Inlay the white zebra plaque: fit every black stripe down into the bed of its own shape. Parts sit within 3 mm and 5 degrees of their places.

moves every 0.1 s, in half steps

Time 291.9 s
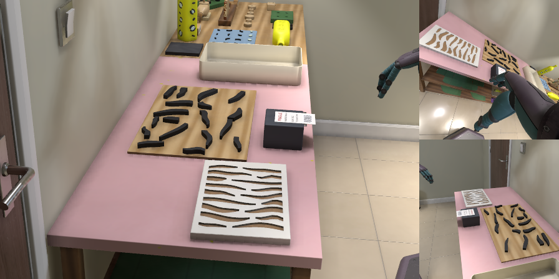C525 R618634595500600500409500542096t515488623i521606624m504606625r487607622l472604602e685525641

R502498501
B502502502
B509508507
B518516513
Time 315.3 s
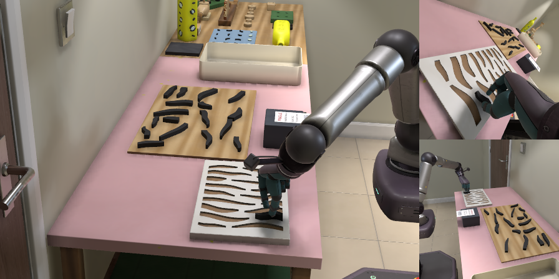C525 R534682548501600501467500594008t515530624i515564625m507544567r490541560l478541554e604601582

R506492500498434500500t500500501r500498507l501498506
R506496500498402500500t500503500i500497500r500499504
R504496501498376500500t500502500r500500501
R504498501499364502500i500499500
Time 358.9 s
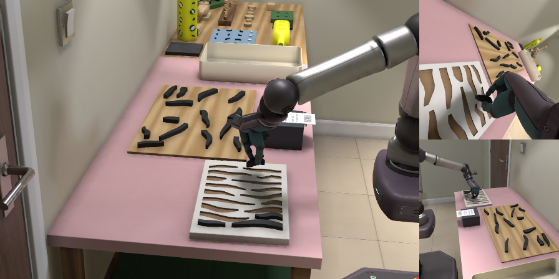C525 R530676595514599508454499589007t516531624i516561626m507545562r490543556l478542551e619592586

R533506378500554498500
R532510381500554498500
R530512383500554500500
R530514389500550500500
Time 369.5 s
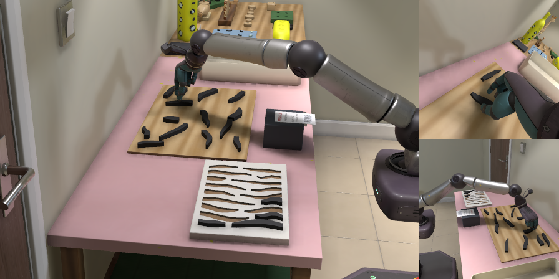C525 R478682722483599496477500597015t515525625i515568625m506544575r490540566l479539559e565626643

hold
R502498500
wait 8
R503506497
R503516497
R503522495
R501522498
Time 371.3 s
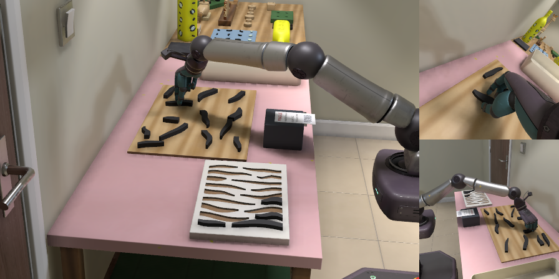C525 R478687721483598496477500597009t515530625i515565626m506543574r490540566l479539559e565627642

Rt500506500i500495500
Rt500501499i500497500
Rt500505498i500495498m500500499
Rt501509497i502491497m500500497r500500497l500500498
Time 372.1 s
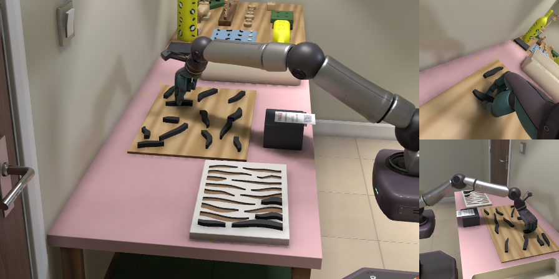C525 R478687721483599496477500597005t515533624i516562625m506544570r490540562l479540556e565627642

R503464495m500500497r500500497l500500498
R513454468m500500497r500501497l500500498
R523452436500498500500
R532460399m500500497r500501497l500501498
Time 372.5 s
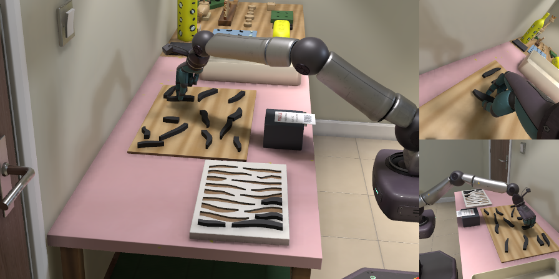C525 R480681716483598496476500597005t515533624i516562625m506544567r490541558l479540553e567623639

R539470377
R544480363m500500497r500501498l500501498
R546484356
R548488356
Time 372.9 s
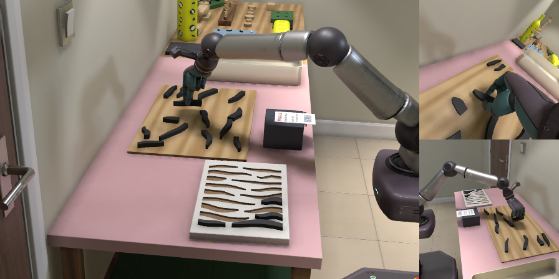C525 R486678695483598496476500597005t515533624i516562625m506544563r490542556l478541551e574611622

R550490353500498500500m500501499r499501499l500501500
R548492356
R548492356
R548494356e567472407
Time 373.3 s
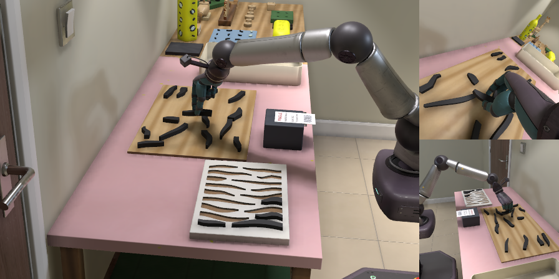C525 R493676673483598496475499597005t515533624i516562625m506545563r489543556l478542551e584604606

R548494356e568478411
R548496356e572482416
R548496356e574484424
R548496356e575488429
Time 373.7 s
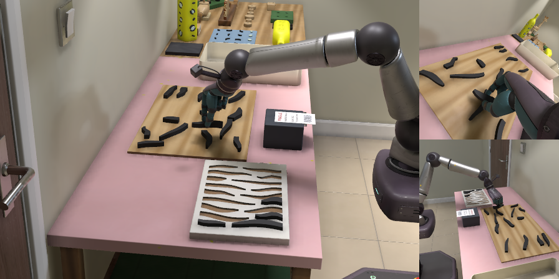C525 R501676650483598496475500597005t515533624i516562625m506545563r489543556l478542551e595600592

R548496356500498498500e574490434
R548498356
R548498356
R548500356
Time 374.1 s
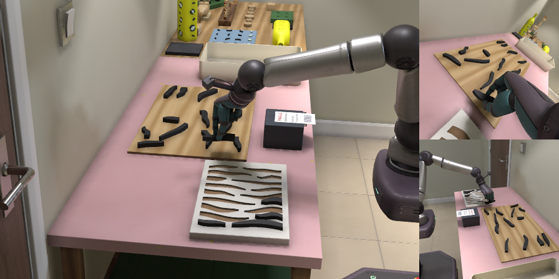C525 R508676628483598496474500597005t515533624i516562625m506545563r489543556l478542551e607599583

R546500356
R546500356
R548502356
R548502356t502508498i500492498
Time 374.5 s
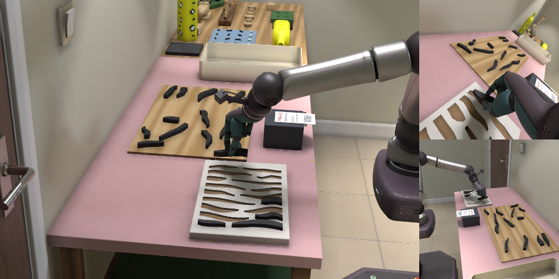C525 R515676605483598496474500597005t515533624i516562625m506545563r489543556l478542551e617600575

R548504356498498500500
R548504356
R548506356
R548506356500498498500
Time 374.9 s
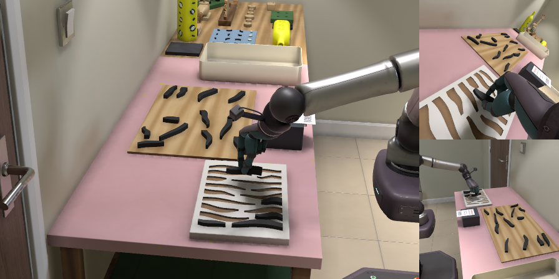C525 R523677583483598495474500596005t516533624i515563625m507545563r489543556l478542551e626602569

R547510358
R543512367
R540516381
R532518405
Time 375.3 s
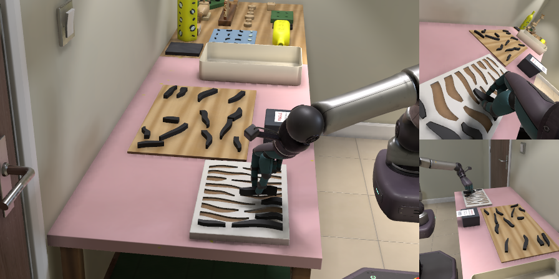C525 R529679563484599496473500596005t516533624i515563625m507545563r489543556l478542551e630606564

R524520432
R515516461
R508508482
Rt499508498
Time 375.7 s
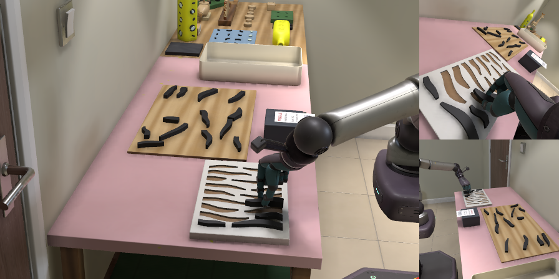C525 R532681556484599495473500596005t516533624i515563625m507545563r489543556l478542551e632609561

hold
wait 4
R501498504
hold
hold
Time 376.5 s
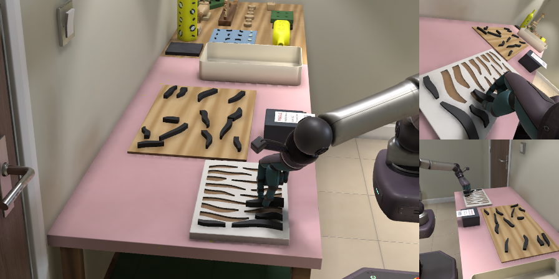C525 R532681556484599495473500596005t515533624i515563625m507545563r489543556l478542551e632609561

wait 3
R498506500502498501500
R498510500
R498514499
R498514500
